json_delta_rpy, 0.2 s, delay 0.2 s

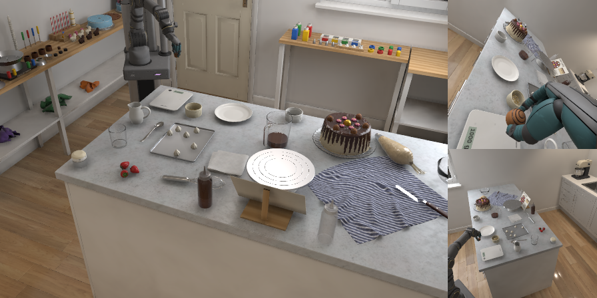R 488 241 247, 0 0 -100, 85 52 0, 14, tips 13 21 104, 12 56 105, 5 37 54. Base. Camera 2727 259 1162, -82 9 -57, 10 99 1

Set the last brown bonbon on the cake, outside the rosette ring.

{"arm": {"grip": 0.00}, "base": {"forward": -6.8, "left": 11.6, "turn_left": -1.0}}
